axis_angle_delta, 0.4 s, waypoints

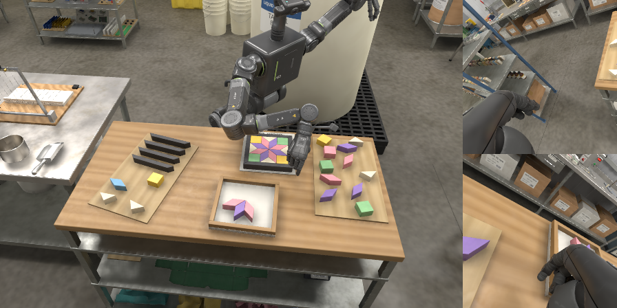R 521 -376 97, 1 0 -100, 42 -91 0, 28, tips 15 17 124, 15 76 125, 7 43 74, -10 40 66, -21 39 60. L 266 289 451, 0 0 -100, -100 0 0, 96, tips 15 12 123, 21 -106 124, 4 -106 125, -13 -107 122, -28 -104 102. Base. Camera 1071 -1228 1100, -54 48 -69, 67 74 -1

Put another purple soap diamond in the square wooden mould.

right position: 1.1 16.1 -0.1; rotation: 0.00 0.03 1.00 20.5; gripper: 2.8; thumb: 0.0 0.1 0.0; index: 0.0 -0.1 0.0; middle: 0.0 0.0 -0.1; ring: 0.0 0.0 0.0; little: 0.0 0.0 0.0
left position: 0.1 0.1 0.0
base: 0.0 0.0 0.0
